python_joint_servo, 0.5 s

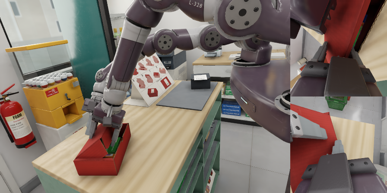R joints -10 86 -12 47 47 47 -110, 673 45 88, 23 59 -77, 97 -7 23, 0. L joints -15 59 -7 96 -49 11 -26, 600 82 89, 44 3 -90, -90 -5 -44, 69. Torso joints 788. Base. Camera 304 557 432, 23 -90 -37, -97 -19 -14
right.servo_j([-0.179, 1.509, -0.216, 0.818, 0.828, 0.821, -1.922])
right.gripper.move(0.000)
left.servo_j([-0.253, 1.035, -0.120, 1.668, -0.852, 0.191, -0.449])
left.gripper.move(0.069)
torso.move(0.788)
base.move(0.000, 0.000, 0.000)

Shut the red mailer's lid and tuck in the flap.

right.servo_j([-0.181, 1.535, -0.217, 0.788, 0.810, 0.833, -1.900])
left.servo_j([-0.239, 1.120, -0.198, 1.552, -0.238, 0.406, -1.066])
left.gripper.move(0.071)
